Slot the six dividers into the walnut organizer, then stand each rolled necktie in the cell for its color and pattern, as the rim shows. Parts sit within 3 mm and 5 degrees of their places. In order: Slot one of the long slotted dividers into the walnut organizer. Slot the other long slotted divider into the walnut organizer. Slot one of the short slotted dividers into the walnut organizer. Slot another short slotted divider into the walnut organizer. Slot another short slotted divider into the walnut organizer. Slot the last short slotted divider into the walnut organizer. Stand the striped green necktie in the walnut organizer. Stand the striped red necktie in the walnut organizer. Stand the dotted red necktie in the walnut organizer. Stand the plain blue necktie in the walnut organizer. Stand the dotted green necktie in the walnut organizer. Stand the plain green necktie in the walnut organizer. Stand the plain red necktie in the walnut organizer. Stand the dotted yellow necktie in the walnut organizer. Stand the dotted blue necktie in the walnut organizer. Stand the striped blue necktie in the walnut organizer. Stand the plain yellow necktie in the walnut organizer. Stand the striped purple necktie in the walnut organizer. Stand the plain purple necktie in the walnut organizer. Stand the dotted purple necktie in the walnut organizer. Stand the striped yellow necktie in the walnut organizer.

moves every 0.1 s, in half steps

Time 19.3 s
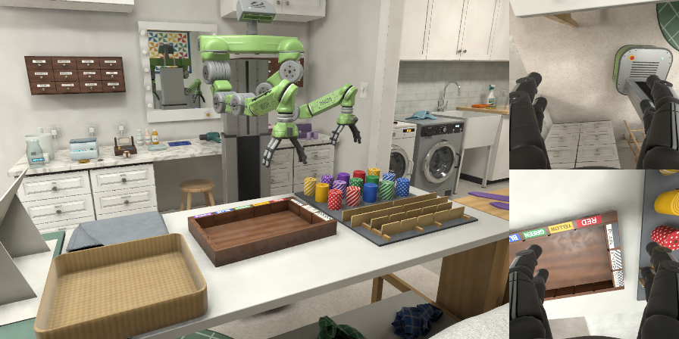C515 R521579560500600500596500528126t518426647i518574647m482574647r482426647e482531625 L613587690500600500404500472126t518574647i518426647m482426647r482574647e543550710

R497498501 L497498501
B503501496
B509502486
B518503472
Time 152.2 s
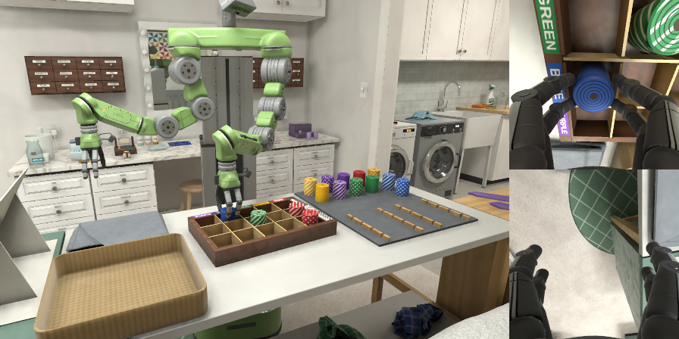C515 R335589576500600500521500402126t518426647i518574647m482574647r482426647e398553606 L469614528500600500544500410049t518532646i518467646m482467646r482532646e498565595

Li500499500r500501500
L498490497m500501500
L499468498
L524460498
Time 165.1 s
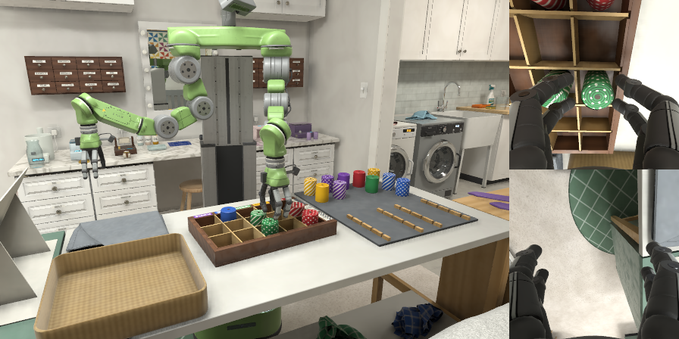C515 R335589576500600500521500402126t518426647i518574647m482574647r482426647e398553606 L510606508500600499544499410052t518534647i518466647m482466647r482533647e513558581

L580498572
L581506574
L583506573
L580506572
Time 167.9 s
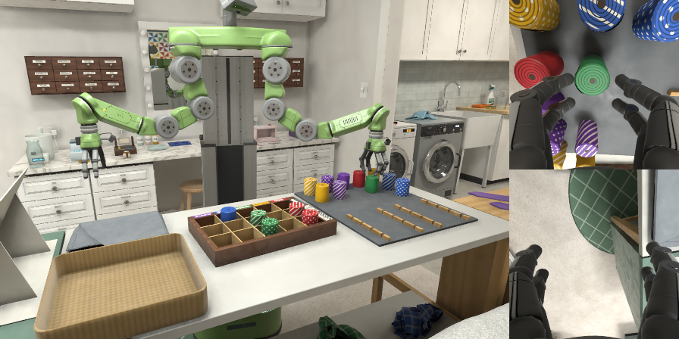C515 R335589576500600500521500402126t518426647i518574647m482574647r482426647e397553606 L626606616499600500544500410051t518534647i518466647m482466647r482533647e550561629

hold
hold
hold
hold
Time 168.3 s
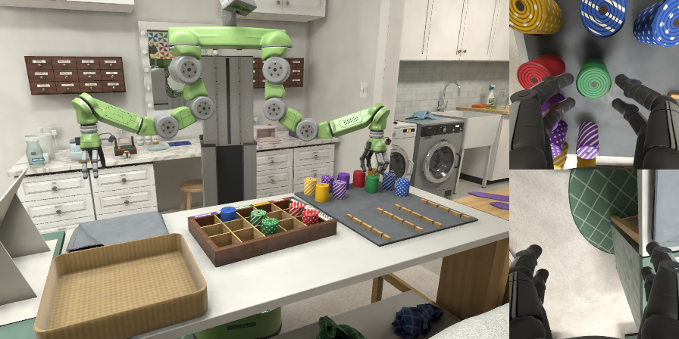C515 R335589576500600500521500402126t518426647i518574647m482574647r482426647e397553606 L626606616500600500544500410051t518534647i518466647m482466647r482533647e551561629

hold
L499498498
hold
L497498499
hold
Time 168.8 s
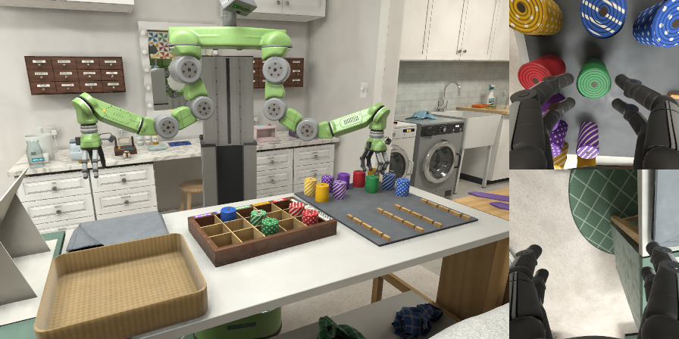C515 R335589576500600500521500402126t518426647i518574647m482574647r482426647e397553606 L626605617500600500544500410051t518534647i518466647m482466647r482533647e551561629

hold
hold
L498522497e507494508
L497542495
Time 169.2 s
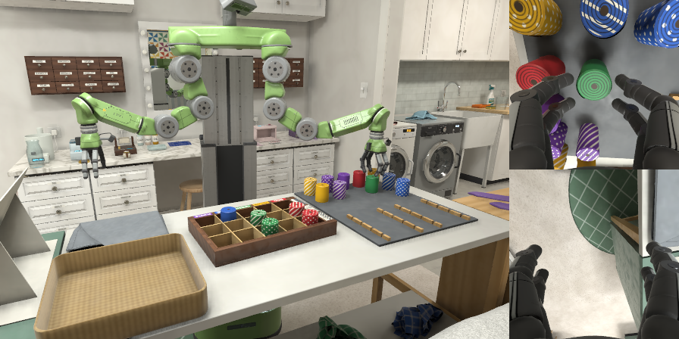C515 R335589576500600500521500402126t518426647i518574647m482574647r482426647e397553606 L626608617500600500544500410051t518534647i518466647m482466647r482533647e551560629

L495544496
L496534498
hold
L499506498
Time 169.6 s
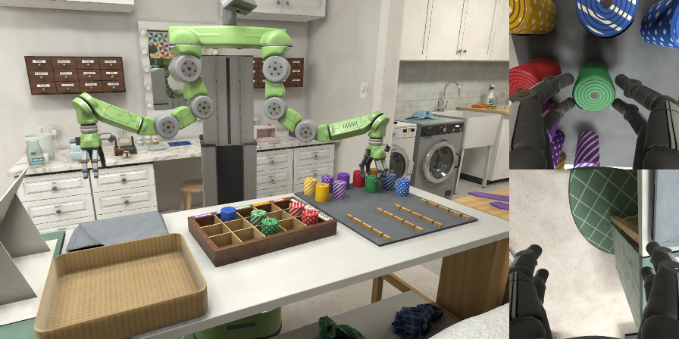C515 R335589576500600500521500402126t518426647i518574647m482574647r482426647e397553606 L626614617500600500544500410051t518534647i518466647m482466647r482533647e550562629

hold
hold
Lt500497500i500503500m500503500r500497500
Lt500494500i500505500m500506500r500495500
Li500505500r500495500
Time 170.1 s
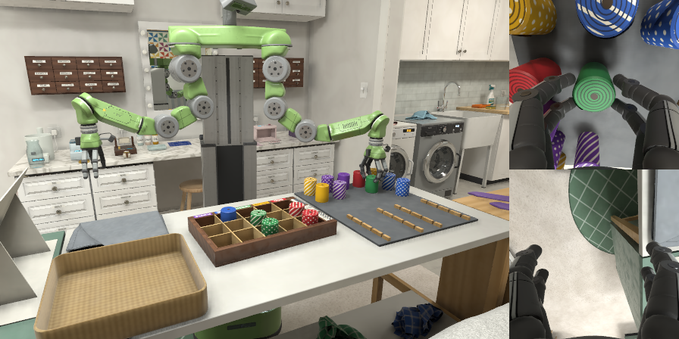C515 R335589576500600500521500402126t518426647i518574647m482574647r482426647e397553606 L626614617500600500544500410045t518530647i518469647m482470647r482530647e550562629

L496500498t500494500i500506500m500506500r500494500
Lt500494500i500506500m500506500r500494500
Lt500499500i500506500m500501500r500499500
Lt500496498i500506498m500506498r500494498
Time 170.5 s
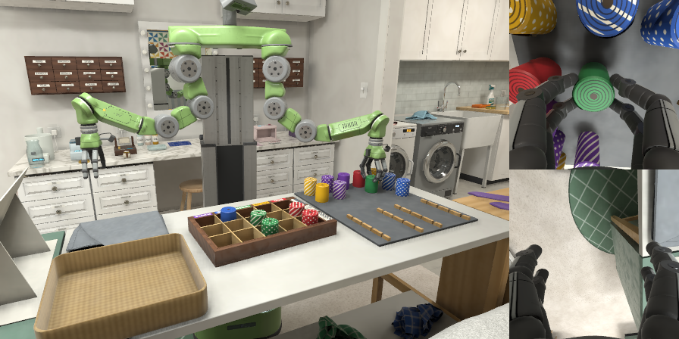C515 R335589576500600500521500402126t518426647i518574647m482574647r482426647e397553606 L626614617500600500544500410039t518527647i518473647m482471647r482528647e549562629

Lt500492497i500511496m500512496r500489496
L498498497t500490497i500512496m500514496r500486496
L498476497
L498450497
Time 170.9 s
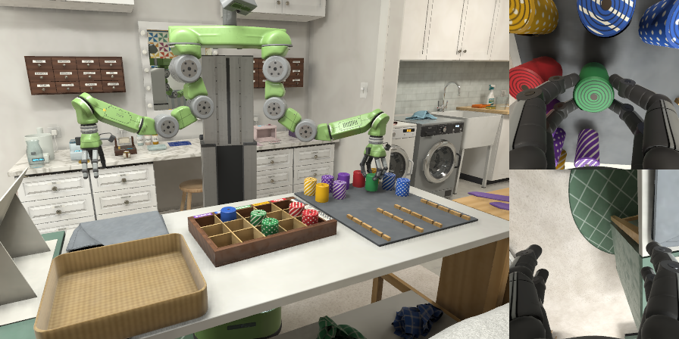C515 R335589576500600500521500402126t518426647i518574647m482574647r482426647e397553606 L626610617500600500544500410035t519525646i518474646m482474646r482526646e550562629

L493422492i500512497
L487408485t500491497m500514496r500487496
L466424460i500513496
L443452436
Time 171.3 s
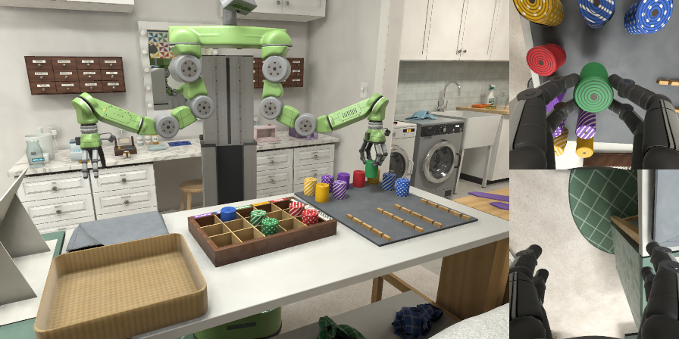C515 R335589576500600500521500402126t518426647i518574647m482574647r482426647e397553606 L621594611500600500544500410034t519525646i518475646m482474646r482525646e549555628

L427478420
L423492417
L420502419
L419504422
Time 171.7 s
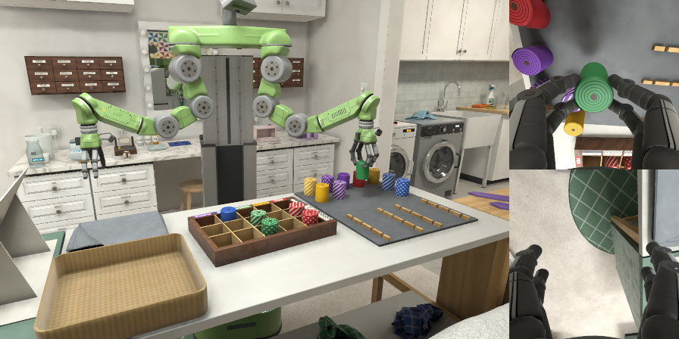C515 R335589576500600500521500402126t518426647i518574647m482574647r482426647e397553606 L605592595501600500544500410034t519524646i518475646m482474646r482525646e540555625

L417504423
L414502425
L413504427
L412504430
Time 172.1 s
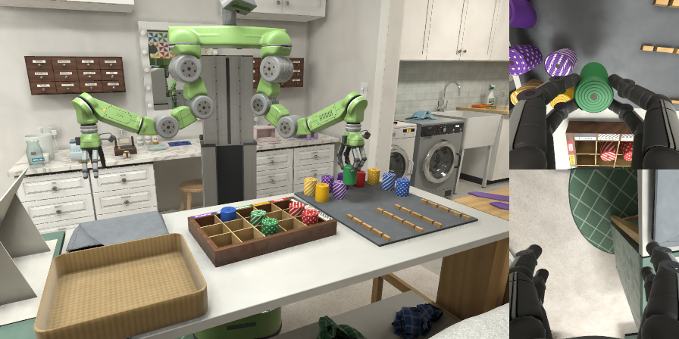C515 R335589576500600500521500402126t518426647i518574647m482574647r482426647e397553606 L588592580501600500544500410034t519524646i518475646m482474646r482525646e531557623

L409502432
L408502435
L407504438
L406504440
